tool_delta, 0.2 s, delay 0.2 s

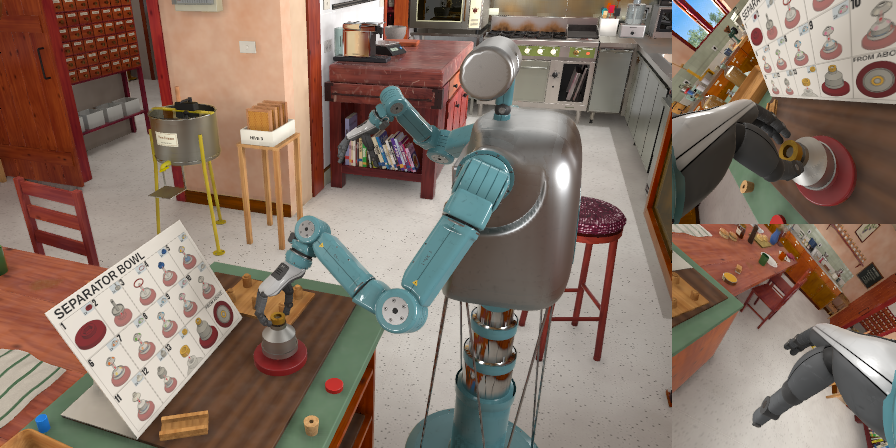R 63 567 1625, 0 100 0, -92 0 39, 96, tips 15 -12 123, 21 106 124, 4 106 125. L -153 757 1070, -1 100 1, 78 0 63, 41, tips 15 -18 124, 21 -75 126, 4 -74 125. Base. Camera 1697, -1 44 90, 100 1 0

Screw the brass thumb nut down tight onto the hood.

R500500500 L500500501500498494499t500499500i500501500m500501500 B500500500
